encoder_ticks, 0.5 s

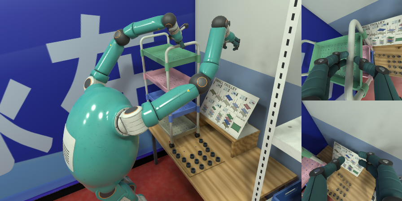R joints 116 43 -24 51 56 -91 88, 723 -183 1314, 71 26 -66, 41 -91 8, 32, tips 0 -25 145, 12 24 146, -12 24 147. L joints 157 34 -100 63 -83 97 -56, 575 51 1320, 60 34 -72, -13 -85 -50, 12, tips 0 13 143, 12 -15 145, -12 -18 147. Torso joints 440. Base. Camera -268 -934 1660, 45 76 -48, 83 -56 -10
3370,2536,1778,2628,2684,1016,3045,32,0,-25,145,12,24,146,-12,24,147,3836,2438,909,2760,1099,3153,1407,12,0,13,143,12,-15,145,-12,-18,147,440,0,0,2048

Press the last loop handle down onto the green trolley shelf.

3368,2536,1778,2630,2685,1016,3046,32,0,-25,145,12,23,146,-12,23,147,3857,2434,919,2739,1109,3181,1390,33,0,26,145,12,-25,146,-12,-25,147,441,0,0,2048
